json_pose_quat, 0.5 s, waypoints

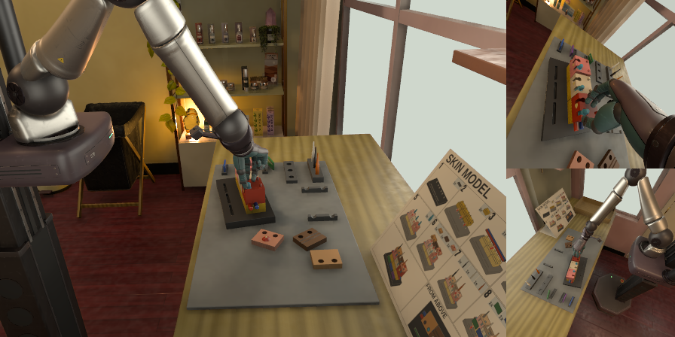R 489 111 126, 3 5 -100, 33 94 6, 25, tips 15 27 124, 24 67 125, 6 67 126, -10 41 61, -22 40 56. Base. Camera 516 -834 615, -1 90 -43, 100 -1 -4
{"arm": {"position": [0.489, 0.111, 0.126], "rotation": [0.009, 0.167, 0.986, 0.027], "gripper": 0.025, "thumb": [0.015, 0.027, 0.124], "index": [0.024, 0.067, 0.125], "middle": [0.006, 0.067, 0.126], "ring": [-0.010, 0.041, 0.061], "little": [-0.022, 0.040, 0.056]}, "base": [0.000, 0.000, 0.000]}

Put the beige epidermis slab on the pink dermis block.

{"arm": {"position": [0.521, 0.074, 0.147], "rotation": [0.023, 0.137, 0.990, 0.021], "gripper": 0.044, "thumb": [0.015, 0.013, 0.124], "index": [0.024, 0.081, 0.125], "middle": [0.006, 0.081, 0.126], "ring": [-0.010, 0.041, 0.065], "little": [-0.021, 0.039, 0.058]}}
